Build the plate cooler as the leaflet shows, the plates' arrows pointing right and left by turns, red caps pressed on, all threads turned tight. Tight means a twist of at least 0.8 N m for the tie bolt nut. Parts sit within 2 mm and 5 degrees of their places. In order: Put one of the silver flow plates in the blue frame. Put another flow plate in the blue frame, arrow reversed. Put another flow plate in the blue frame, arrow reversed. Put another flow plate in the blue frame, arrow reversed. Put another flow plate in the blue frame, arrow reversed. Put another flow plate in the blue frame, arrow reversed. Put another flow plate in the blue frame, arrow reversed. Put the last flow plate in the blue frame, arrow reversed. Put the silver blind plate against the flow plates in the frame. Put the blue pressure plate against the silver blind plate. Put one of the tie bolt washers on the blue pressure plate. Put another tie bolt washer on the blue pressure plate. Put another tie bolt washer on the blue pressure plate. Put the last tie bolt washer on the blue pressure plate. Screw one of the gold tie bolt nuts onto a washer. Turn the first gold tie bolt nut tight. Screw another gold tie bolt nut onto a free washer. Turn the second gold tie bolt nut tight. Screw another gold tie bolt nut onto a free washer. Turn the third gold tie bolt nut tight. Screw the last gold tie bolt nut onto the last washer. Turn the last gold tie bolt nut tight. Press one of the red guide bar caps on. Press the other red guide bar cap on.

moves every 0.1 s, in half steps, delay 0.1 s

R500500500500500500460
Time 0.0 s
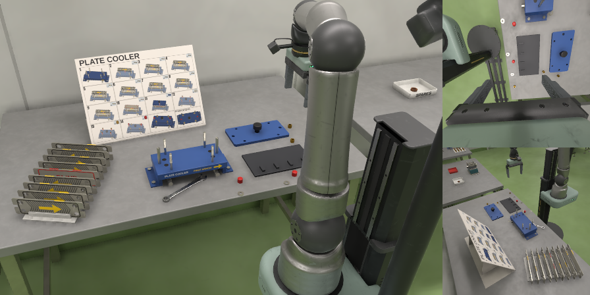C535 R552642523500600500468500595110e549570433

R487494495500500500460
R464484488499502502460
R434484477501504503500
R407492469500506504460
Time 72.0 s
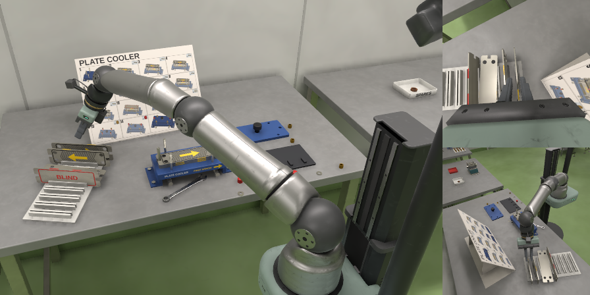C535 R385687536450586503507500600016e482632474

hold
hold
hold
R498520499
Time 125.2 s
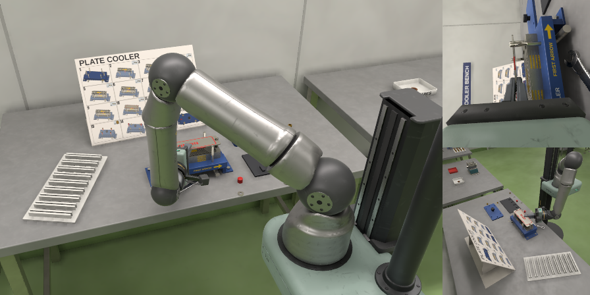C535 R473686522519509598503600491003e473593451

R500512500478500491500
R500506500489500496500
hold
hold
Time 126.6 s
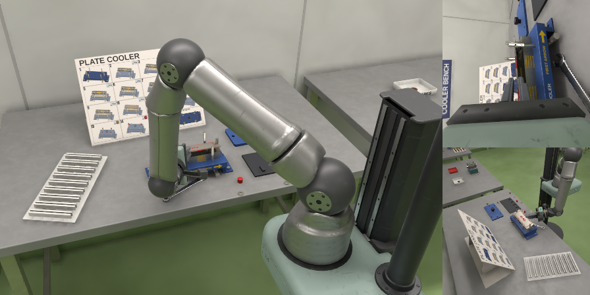C535 R472687517520523595508596475010e477586450

R495446474491490473500
R497458480480482445500
R496484481476474424500
R498512478473468415500
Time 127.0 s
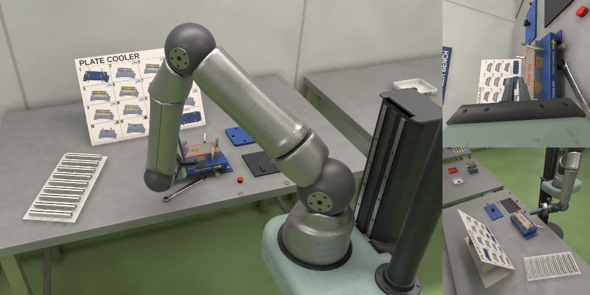C535 R471677511518527595530590469009e483575445

R498526478472464412500
R500530477472462410500e501498498
R500534477474460411500
R500538477474460413500
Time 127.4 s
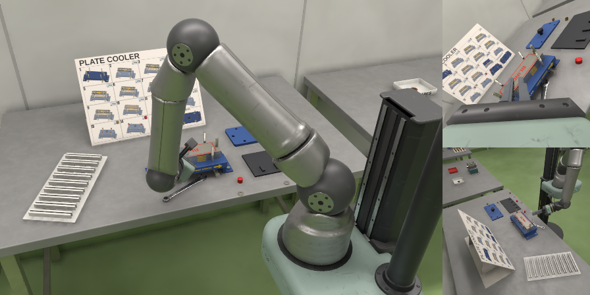C535 R471682506514536592586542471009e484573442

R501538475475458415500
R503542475477458420500
R503542482483466438500
R501536487488476459500
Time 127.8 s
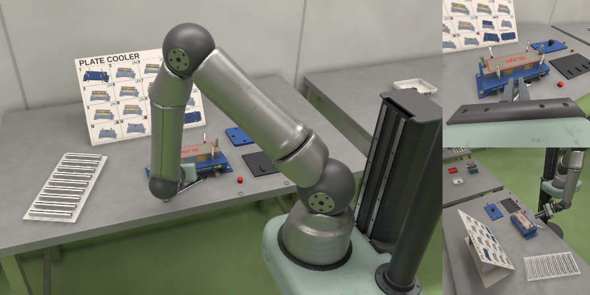C535 R471690501511545588597478499009e481575441

R500520494493488478500e493512508
R501506498
hold
R500500500
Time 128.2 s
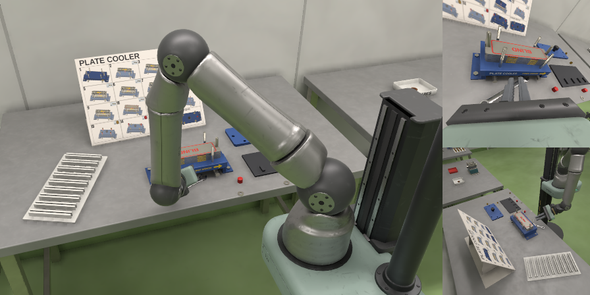C535 R471695499511548587590459512009e479578442

hold
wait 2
R498482499498500506525
R496466499495500513500
R491474496486498531500
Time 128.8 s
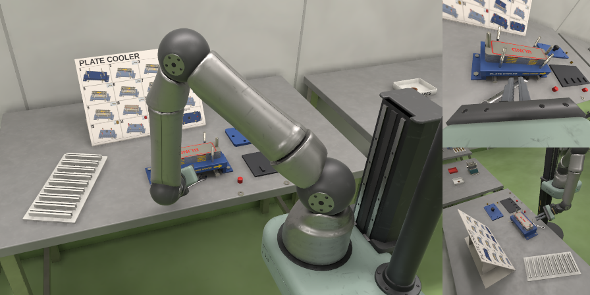C535 R471694499510549587591461512017e481576441

R483492494475498548500
R480500490465502557500
R480504486461504558500e572458542
R478506485456506554500
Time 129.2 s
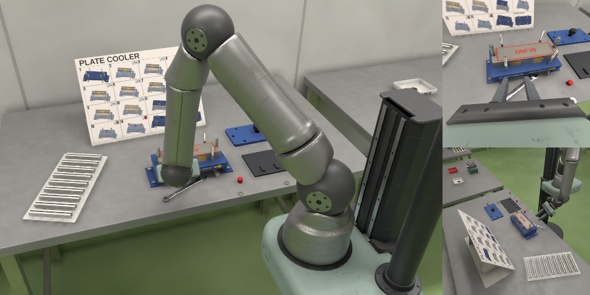C535 R468691497491563577599495515034e493566444

R478508485450508547500
R479510483444512539500
R479512481440518533500
R481514482439524519500
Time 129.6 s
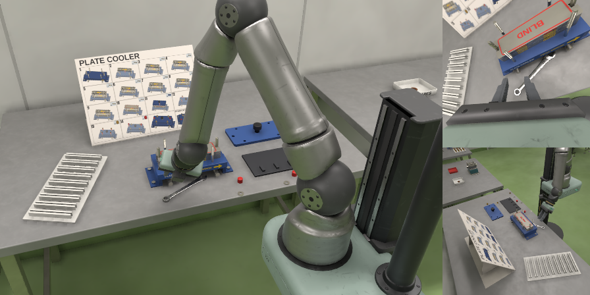C535 R463692494470580552594534502034e508560455

R483516483441528509500
R485514483453526499500
R490512488467522492500
R488508487474520490500e427510433
